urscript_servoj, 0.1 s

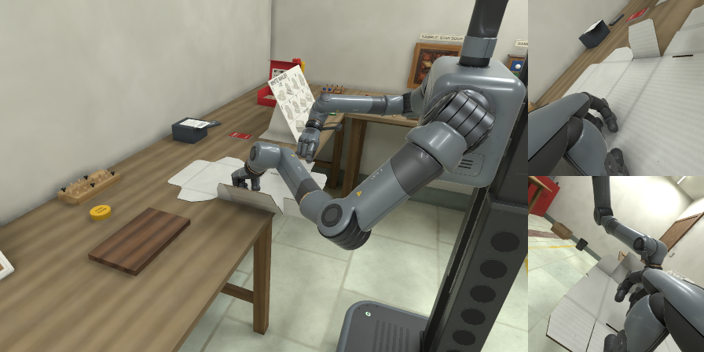R joints 10 58 -19 107 114 -67 -73, 460 -181 831, 2 40 -92, 1 92 40, 30, tips 17 15 108, 27 78 109, 6 44 75, -13 40 67. L joints 31 27 -47 93 26 -60 27, 602 35 778, 0 0 -100, -88 48 0, 12, tips 18 -26 104, 26 -65 106, 6 -44 71, -13 -40 63. Torso joints 624. Base. Camera 181 955 1395, 32 -82 -47, -93 -38 2
servoj([0.1826, 1.0130, -0.3275, 1.8717, 1.9919, -1.1675, -1.2660]) # right
rq_move(176) # right
set_thumb([0.017, 0.015, 0.108]) # right
set_index([0.027, 0.078, 0.109]) # right
set_middle([0.006, 0.044, 0.075]) # right
set_ring([-0.013, 0.040, 0.067]) # right
servoj([0.5485, 0.4730, -0.8182, 1.6287, 0.4544, -1.0491, 0.4634]) # left
rq_move(223) # left
set_thumb([0.018, -0.026, 0.104]) # left
set_index([0.026, -0.065, 0.106]) # left
set_middle([0.006, -0.044, 0.071]) # left
set_ring([-0.013, -0.040, 0.063]) # left
set_torso([0.624])
set_base([0.000, 0.000, 0.0000])

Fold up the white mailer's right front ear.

servoj([0.0713, 1.0030, -0.2854, 1.8683, 2.0428, -1.1817, -1.3762]) # right
rq_move(175) # right
set_index([0.027, 0.077, 0.109]) # right
set_middle([0.006, 0.044, 0.074]) # right
set_ring([-0.013, 0.040, 0.066]) # right
servoj([0.5416, 0.4666, -0.8268, 1.6041, 0.4459, -1.0267, 0.4620]) # left
rq_move(171) # left
set_thumb([0.018, -0.011, 0.109]) # left
set_index([0.027, -0.077, 0.110]) # left
set_middle([0.006, -0.044, 0.075]) # left
set_ring([-0.013, -0.040, 0.067]) # left
set_base([0.000, 0.000, -0.0012])
